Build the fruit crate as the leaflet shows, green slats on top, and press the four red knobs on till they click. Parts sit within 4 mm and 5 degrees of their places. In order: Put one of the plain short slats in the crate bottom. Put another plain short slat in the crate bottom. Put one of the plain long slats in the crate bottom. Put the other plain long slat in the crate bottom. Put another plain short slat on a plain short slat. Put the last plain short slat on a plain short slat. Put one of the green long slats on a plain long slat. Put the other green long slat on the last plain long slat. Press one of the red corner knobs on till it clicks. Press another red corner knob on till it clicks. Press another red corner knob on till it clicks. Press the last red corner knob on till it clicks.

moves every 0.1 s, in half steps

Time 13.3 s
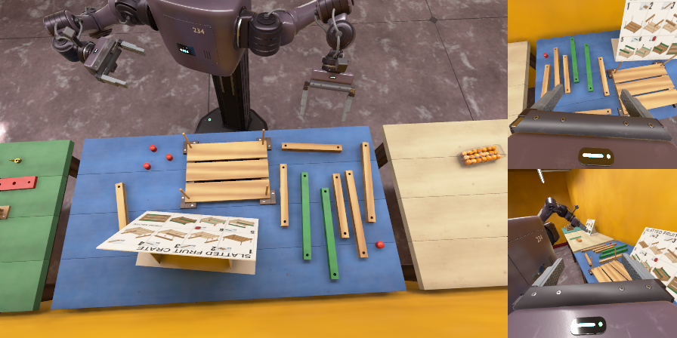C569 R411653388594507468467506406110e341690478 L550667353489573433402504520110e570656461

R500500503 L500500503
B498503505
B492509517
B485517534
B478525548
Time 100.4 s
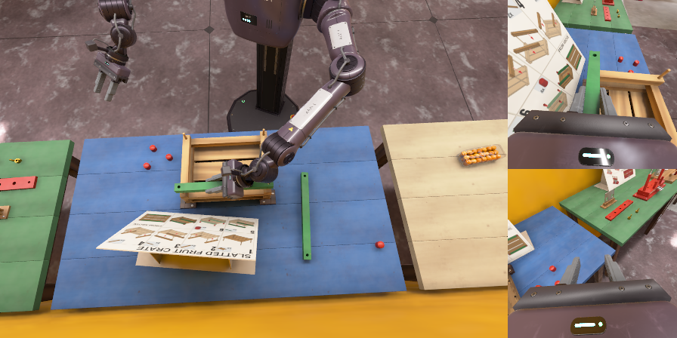C569 R366687388449557436422500562046e383651506 L461702311418558496495500600025e565646376

L503512503
L503514503
L504508501
hold
hold
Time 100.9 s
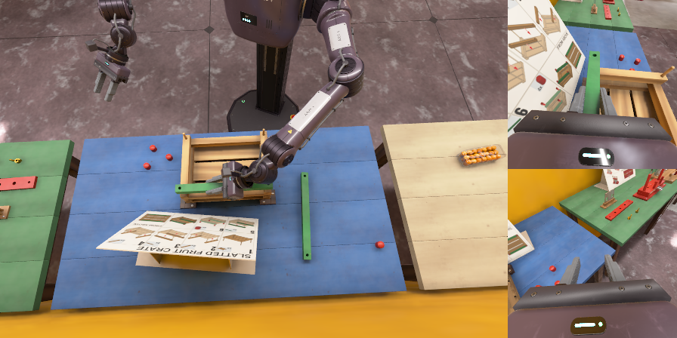C569 R366687388449557436422500562046e383651506 L460705311418558496495500600025e565648376

L506516502
L506534502
L504536501
L504526501500500500521
L505512504
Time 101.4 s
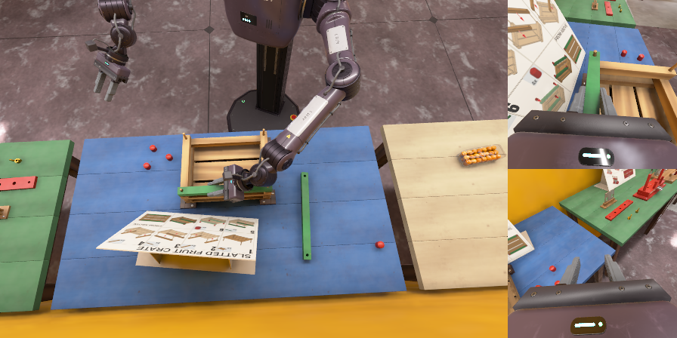C569 R366687388449557436422500562046e383651506 L460712311418557496495500600025e564652376

L505504504
hold
hold
hold
hold
hold
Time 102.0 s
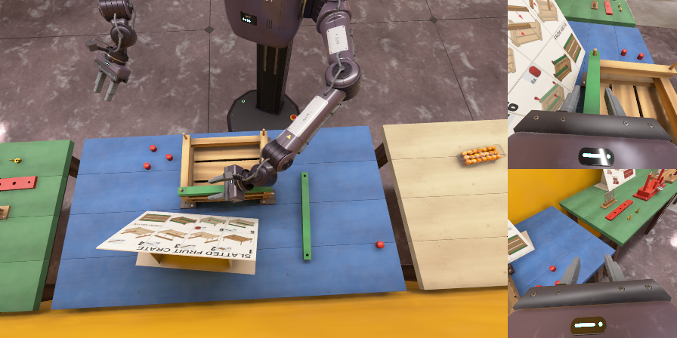C569 R366687388449557436422500562046e383651506 L461713311418558496495500600046e564652376

hold
hold
L504476501500498500506
L511456499500496500500
L533450492499486502500
L557456485500474500500
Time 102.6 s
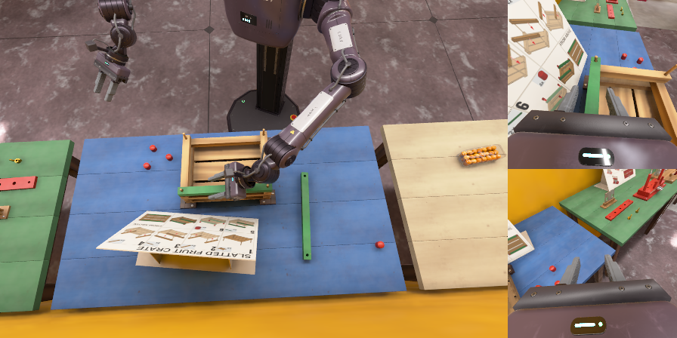C569 R366687388449557436422500562046e383651507 L463705310419557492490501600052e569648377

L572462477502468501500
L575468477502466501500
L576476475500464500500e557486517
L576478475500464500500
L578486477500464500500
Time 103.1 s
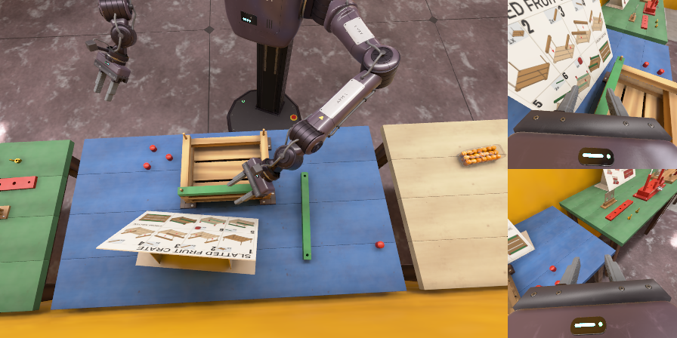C569 R367687388449557436422500562046e383651506 L484697303426557466458500591052e588644381

L579490478500464500500
L580494476500466500500
L580496476500466500500
L580502476500464500500
L579506478500464500500
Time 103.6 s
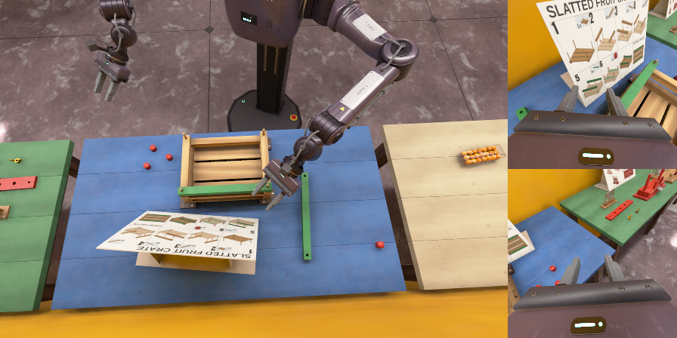C569 R367687388449557436422500562046e383651506 L506696296441557442430500571052e601645388

L576514478500464500500e518500513
L572522480500464500500
L571528481500464500500
L567536483500464500500
L565544485498464499500
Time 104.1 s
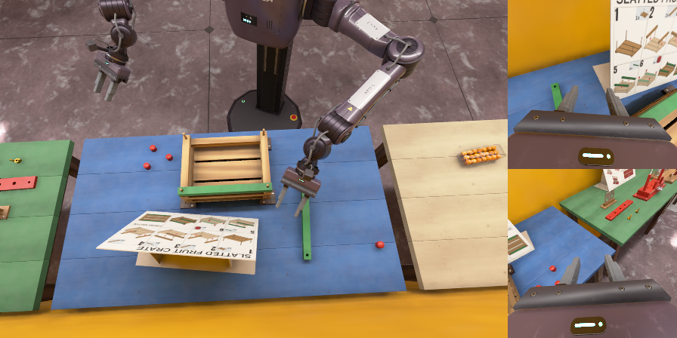C569 R367687388449557436422500562046e383651506 L524702290462557427411499546052e606647391

L563550485498464499500
L561554486500464500500
L558556487500466500500
L554564486500470500500
L543570486500474500500
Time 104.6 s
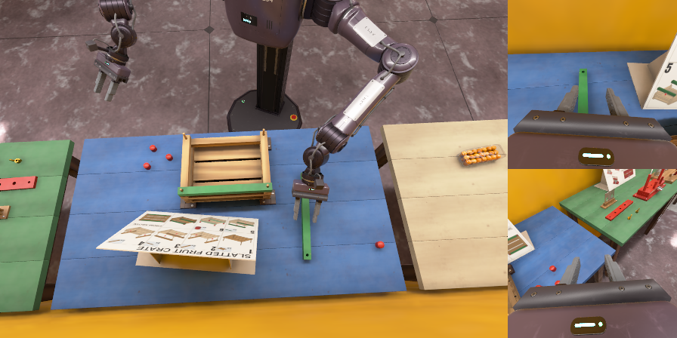C569 R367687388449557436422500562046e383651506 L541717286488557419401499514052e604652390

L525558489500484500500
L511540493500494500500e478510486
L504520498
L502508501
hold
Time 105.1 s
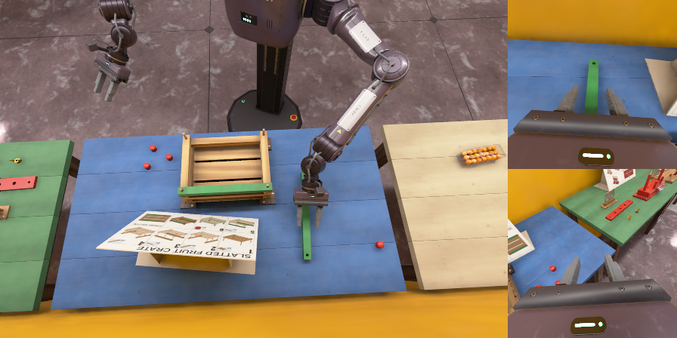C569 R367687388449557436422499562046e383651506 L546730283496557418400499504052e600655387

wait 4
L499498502
hold
hold
hold
L500508500
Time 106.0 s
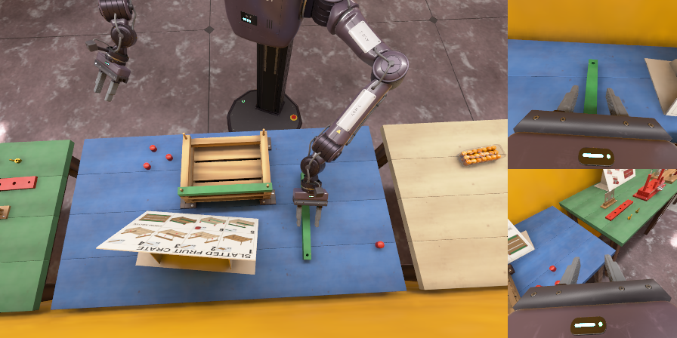C569 R367687388449557436422499562046e383651506 L545730283496557418400499504052e600655387

L500520497
L501524496
L501524496498500499500
L500522497
L500518500
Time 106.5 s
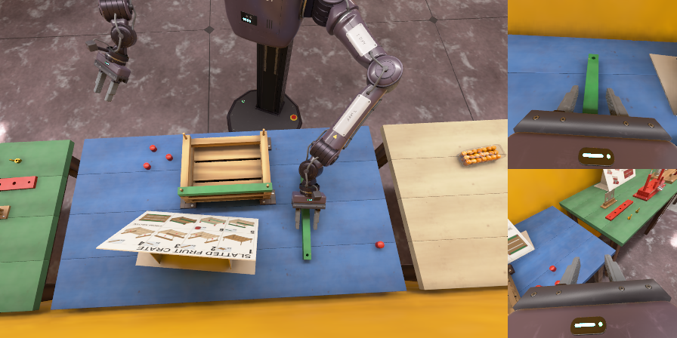C569 R367687388449557436422499562046e383651506 L545736281497557418400500504052e597658385

L503510500
hold
hold
L500496503500500500460
L500496503500500500460
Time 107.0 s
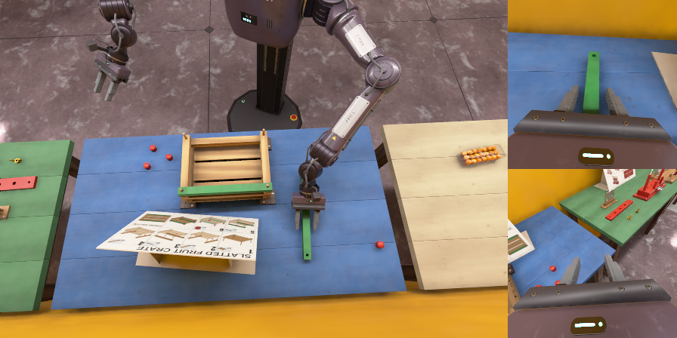C569 R367687388449557436422499562046e383651506 L545738281497557418400500504052e596659385

L500498503500500500460
L502498501500500500460
L502498501500500500466
hold
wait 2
L500478503
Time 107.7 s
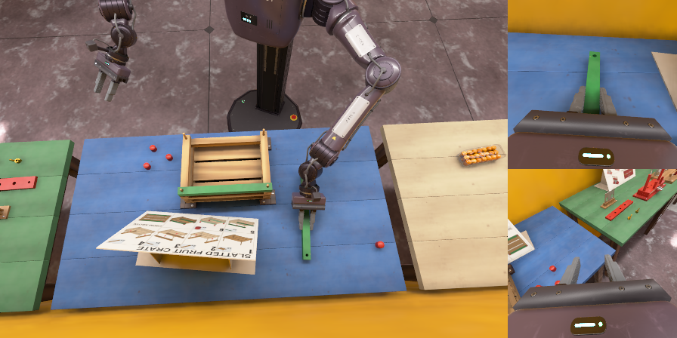C569 R367687388449557436422499562046e383651506 L545738281497557418400500504025e596659385

L496456505500502500500
L481434513500512500500
L465422523500522500500
L451416530500528500500
L445420534500532500500
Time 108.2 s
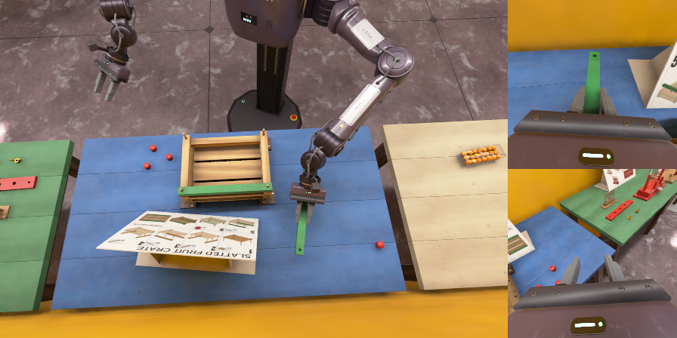C569 R367687388449557436422499562046e383651506 L538720285485557419402500519025e603652389

L441424536502534501500e515472510
L438426539502536501500e511470509
L436434545500536500500
L435446549500536500500
L432458555500536500500
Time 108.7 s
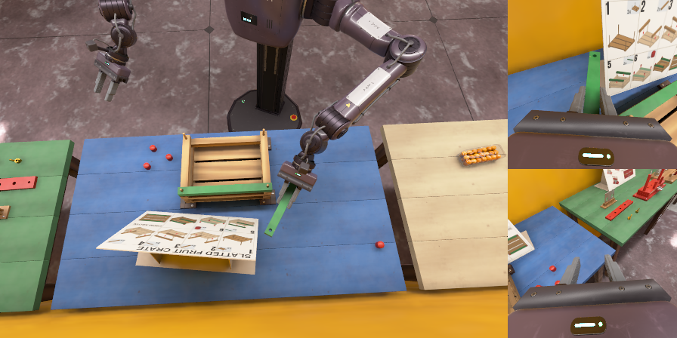C569 R367687388449557436422499562046e383651506 L522703295461557428412500547025e607646392

L430466561500536500500
L426480569500534500500
L425490573502534501500
L424498577502536501500e483492489
L424502577500534500500
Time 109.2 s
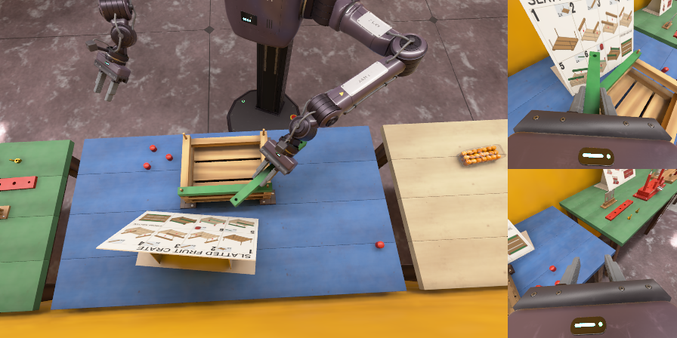C569 R367687388449557436422499562046e383651506 L499697315438557447435500576025e606644392

L427504577500534500500
L428504578500534500500
L427504580500534500500
L427504580500534500500
L427504580502534501500e460498476
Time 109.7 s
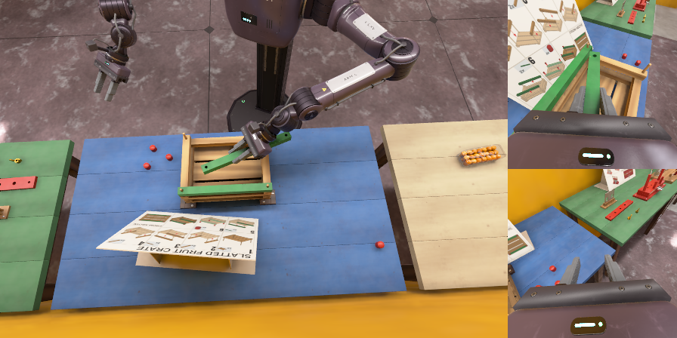C569 R367687388449557436422500562046e383651506 L478699337424558470463500593025e600644387

L428502578502534501500e457494477
L432502574499532502500e451494477
L439500566499530502500
L455496543500522500500
L473496522500514500500
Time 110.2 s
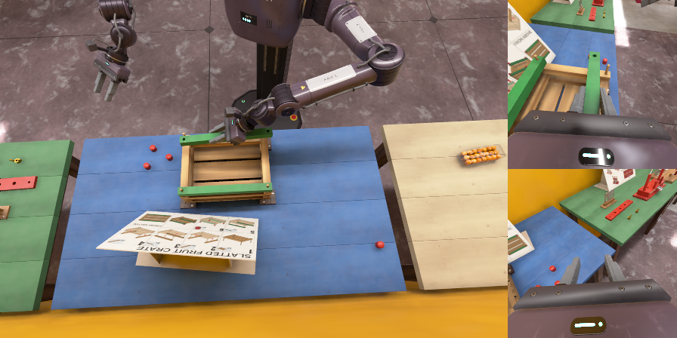C569 R366687388449557436422500562046e383651506 L460700355418557492490500600025e588643382

L488496511
L495496509500504500500
L499496504
hold
L502498501
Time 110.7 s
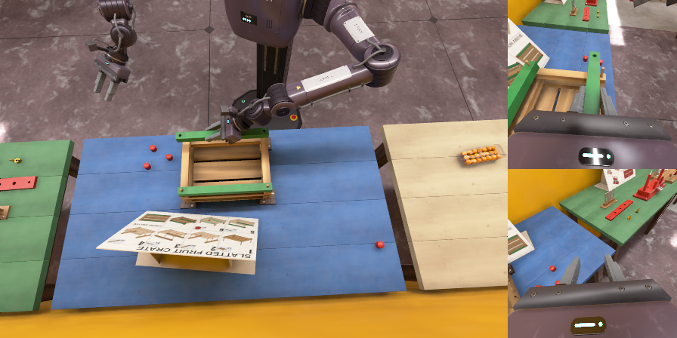C569 R367687388449557436422500562046e383651506 L458699356418557495495500600025e586643381

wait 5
L506500500
hold
hold
hold
L502498513
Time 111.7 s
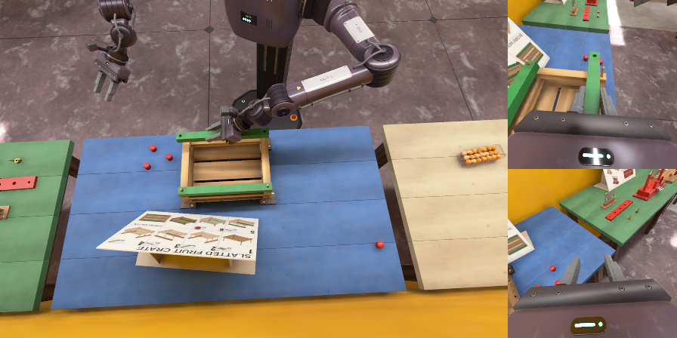C569 R366687388449557436422500562046e383651506 L458700356418557495494500600025e586643381

L503500524
L504502529
L504502527500502500500
L503504521
L502508513
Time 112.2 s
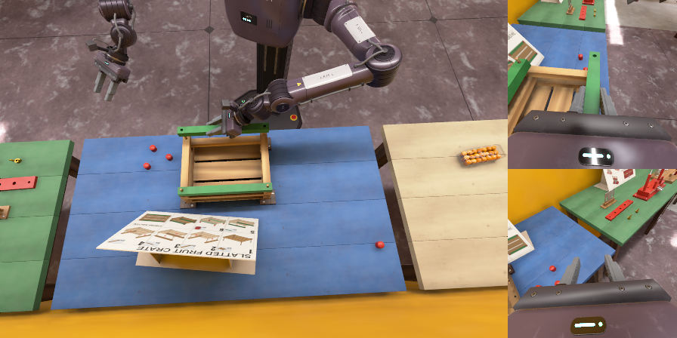C569 R366687388449557436422500562046e383651506 L458701362418557496495500600025e587643381

L502510507
L502512504
L503514503
L503516503
L504510501
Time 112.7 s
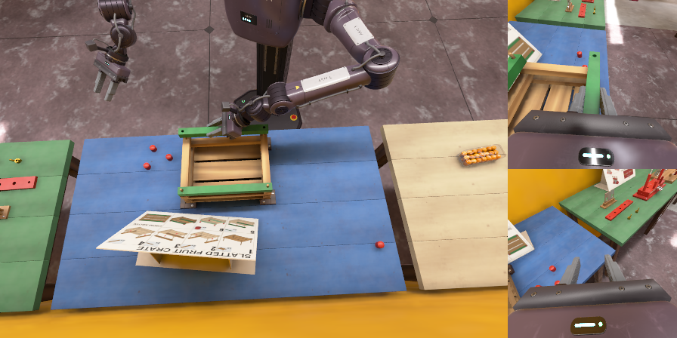C569 R366687389449557436422500562046e383651506 L458705363418557496495500600025e587645381

hold
hold
L504516501
L504532501
L504536501
L504526501500500500521
